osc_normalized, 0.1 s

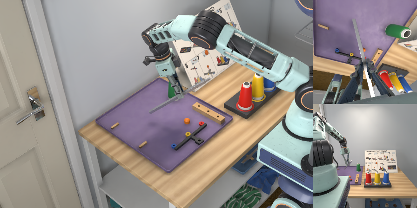R 552 23 166, -25 -19 -95, 60 -80 0, 11. Base. Camera -394 1028 1287, 56 -52 -65, -72 -69 -7

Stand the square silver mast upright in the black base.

[-0.029, -0.111, 0.045, -0.054, 0.065, 0.087, 1.00, 0.000, 0.000, 0.000]
